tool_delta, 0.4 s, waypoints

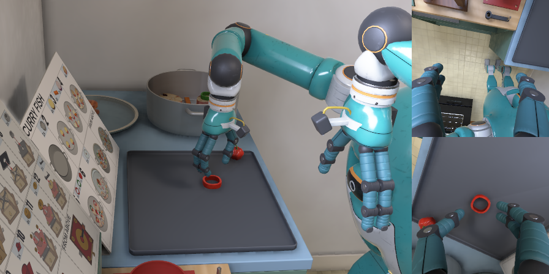R 72 587 1027, 0 100 2, -69 1 -73, 57, tips 0 -38 146, 12 36 147, -12 37 147. L 244 387 625, 0 100 0, -26 0 96, 126, tips 0 75 145, 12 -74 147, -12 -74 147. Base. Camera 651, 4 45 89, 100 -8 0

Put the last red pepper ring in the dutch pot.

R500501541500501501501t500500500i500500500m500500500 L500500500 B500500500
